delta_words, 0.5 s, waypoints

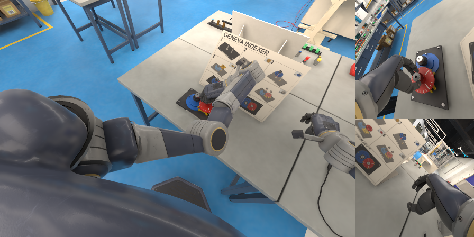R 516 525 260, 23 94 27, 39 -34 86, 43, tips 15 18 124, 24 76 125, 6 76 125, -10 40 66, -22 39 60. L 155 565 431, 0 100 0, 98 0 -22, 23, tips 15 -28 124, 24 -66 125, 7 -65 125, -10 -40 66, -22 -39 59. Camera 661, 0 87 50, 100 0 0

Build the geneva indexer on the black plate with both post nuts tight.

R right 0 close 1t500501500i500499500m500500500r500500500l500500500 L left 1 cw 39 close 18t502478493i498511497m499511496r500500495l501499496
